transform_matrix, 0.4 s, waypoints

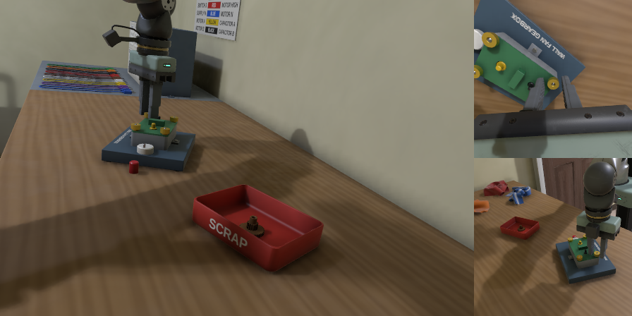R 611 401 71, 0 0 -100, -33 94 0, 27. Camera 449 -385 256, 42 85 -32, 91 -40 14
matrix: -0.943 -0.332 0.003 0.611 -0.332 0.943 0.004 0.401 -0.004 0.002 -1.000 0.071; gripper: 0.027

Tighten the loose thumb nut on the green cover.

matrix: -0.280 -0.960 0.000 0.611 -0.960 0.280 0.005 0.401 -0.004 0.002 -1.000 0.071
